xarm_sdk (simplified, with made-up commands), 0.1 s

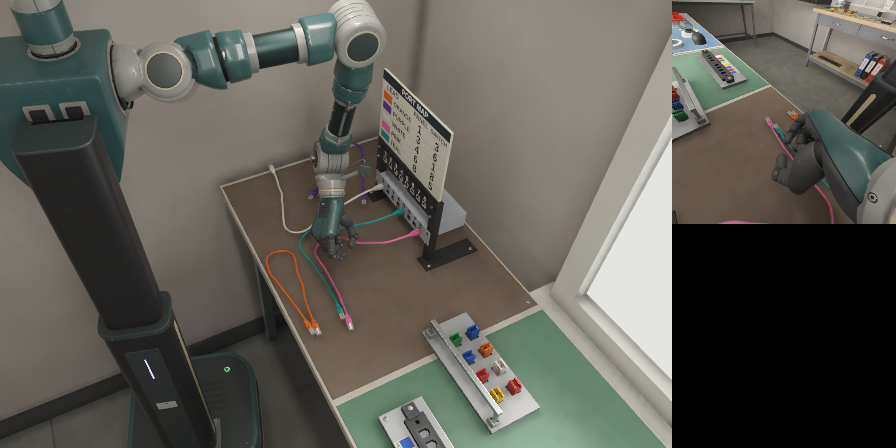R -20 -481 924, -31 -39 -87, -74 67 -3, 8, tips 18 30 107, 18 63 107, 6 44 74, -10 40 66, -21 39 60. Base. Camera -835 -306 1908, 67 -12 -73, -18 -98 0
arm.set_servo_cartesian([-20.1, -480.9, 923.7, -177.8, -29.7, -133.0])
arm.set_gripper_position(68)
arm.move_thumb(17.8, 30.5, 106.8)
arm.move_index(18.2, 62.6, 107.5)
arm.move_middle(6.5, 43.8, 73.8)
arm.move_ring(-9.6, 40.4, 65.7)
arm.move_little(-20.9, 38.9, 59.6)
base.move(0.0, 0.0, 0.0)

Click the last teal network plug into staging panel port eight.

arm.set_servo_cartesian([-34.7, -468.7, 914.3, -177.2, -30.5, -142.8])
arm.move_thumb(17.8, 31.0, 106.8)
arm.move_index(18.2, 62.2, 107.8)
arm.move_middle(6.5, 43.6, 73.7)
arm.move_ring(-9.7, 40.6, 65.3)
arm.move_little(-20.7, 38.8, 59.6)
base.move(0.0, -0.1, 0.0)
